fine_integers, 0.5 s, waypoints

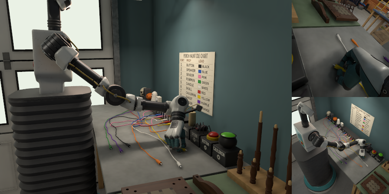R 516 -430 -4, 15 -18 -97, -78 -62 -1, 0, tips 17 33 106, 19 53 108, 7 43 69, -9 40 62, -21 39 56. Base. Camera 111 -1253 419, 28 94 -19, 96 -29 -2
51572,-42963,-411,27246,-13125,3360,0,1727,3341,10582,1922,5260,10788,670,4349,6946,-943,4005,6173,-2067,3948,5573,0,0,0

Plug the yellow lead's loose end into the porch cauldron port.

51323,-43096,2989,27239,-13107,3313,0,1849,4351,9947,2235,3657,9630,676,4356,6353,-1037,4046,5727,-2097,4057,5176,-1,-69,-9
